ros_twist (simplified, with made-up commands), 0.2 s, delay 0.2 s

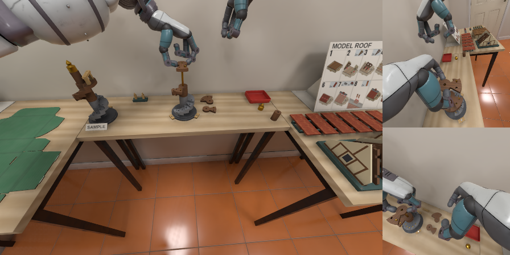R 790 -164 304, -16 26 -95, 99 2 -16, 26, tips 24 26 134, 25 90 136, 9 55 93. L 761 -3 225, -28 -11 -95, -40 92 1, 18, tips 25 -32 133, 25 -85 135, 9 -56 81. Base. Camera 256 -5 432, 68 -4 -73, -6 -100 0

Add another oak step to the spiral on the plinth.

right_twist: {linear: {x: 0.000, y: 0.000, z: 0.000}, angular: {x: 0.00, y: 0.00, z: 0.00}}
right_gripper: {position: 0.027}
right_thumb: {thumb_x: 0.000, thumb_y: 0.000, thumb_z: 0.000}
right_index: {index_x: 0.000, index_y: 0.000, index_z: 0.000}
right_middle: {middle_x: 0.000, middle_y: 0.000, middle_z: 0.000}
left_twist: {linear: {x: 0.003, y: 0.001, z: -0.136}, angular: {x: 0.00, y: 0.00, z: 0.00}}
left_gripper: {position: 0.002}
left_thumb: {thumb_x: 0.000, thumb_y: 0.000, thumb_z: 0.000}
left_index: {index_x: 0.000, index_y: 0.000, index_z: 0.000}
left_middle: {middle_x: 0.000, middle_y: 0.000, middle_z: 0.000}
cmd_vel: {linear: {x: 0.000, y: 0.000}, angular: {z: 0.00}}
